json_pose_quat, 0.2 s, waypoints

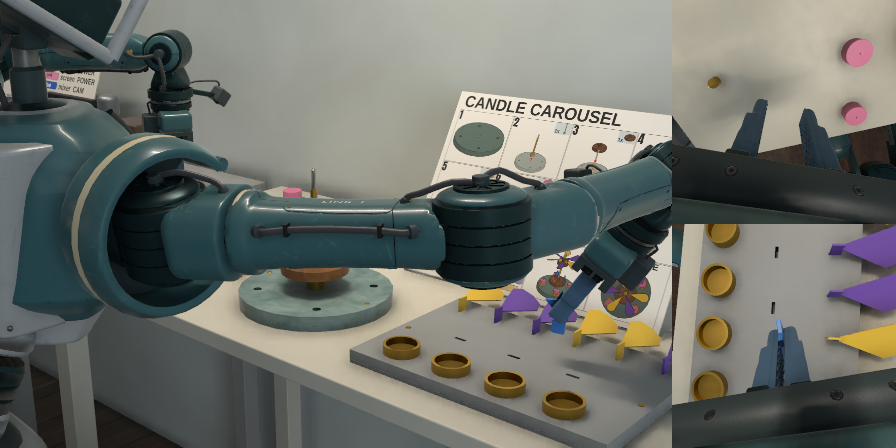R 472 -407 67, -17 52 -84, 95 32 1, 4. L 379 265 115, 0 1 -100, -42 -91 0, 34. Base. Camera -432 -1010 496, 64 71 -29, 74 -67 -1
{"right": {"position": [0.472, -0.407, 0.067], "rotation": [0.227, -0.556, -0.782, -0.168], "gripper": 0.004}, "left": {"position": [0.379, 0.265, 0.115], "rotation": [0.003, -0.977, 0.215, 0.001], "gripper": 0.034}, "base": [0.000, 0.000, 0.000]}

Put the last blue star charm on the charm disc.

{"right": {"position": [0.498, -0.350, 0.085], "rotation": [0.268, -0.447, -0.841, -0.145], "gripper": 0.000}, "left": {"position": [0.379, 0.265, 0.116]}}
